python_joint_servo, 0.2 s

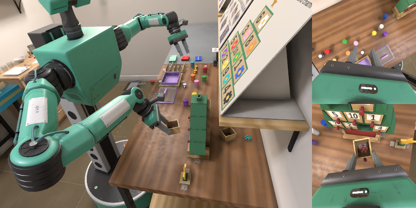R joints 90 44 -104 133 -133 66 -109, 497 -95 123, 50 26 -83, 48 -88 1, 47. L joints 106 103 -95 136 92 -70 5, 415 412 238, 45 -24 -86, -48 -88 0, 40. Torso joints 614. Base. Camera 781 -629 697, -41 69 -59, 90 41 -14
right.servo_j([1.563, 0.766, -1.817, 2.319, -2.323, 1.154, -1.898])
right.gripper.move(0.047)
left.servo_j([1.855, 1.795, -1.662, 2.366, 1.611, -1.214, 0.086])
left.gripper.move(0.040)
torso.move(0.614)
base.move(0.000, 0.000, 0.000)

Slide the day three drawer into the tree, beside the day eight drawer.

right.servo_j([1.570, 0.722, -1.791, 2.314, -2.314, 1.213, -1.823])
right.gripper.move(0.037)
